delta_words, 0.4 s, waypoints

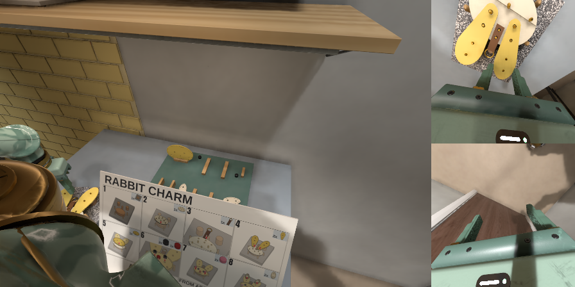R 560 548 -389, 1 100 2, -42 -1 91, 96. L -481 526 371, 0 100 2, -97 1 -23, 41. Base. Head 40 41. Camera 604, 0 66 75, 100 0 0

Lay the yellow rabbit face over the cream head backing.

R right 16 up 6 away 56 tipaway 2 ccw 31 tipright 5 L right 65 up 39 away 46 cw 29 tipright 3 close 13 B500500500 E499500
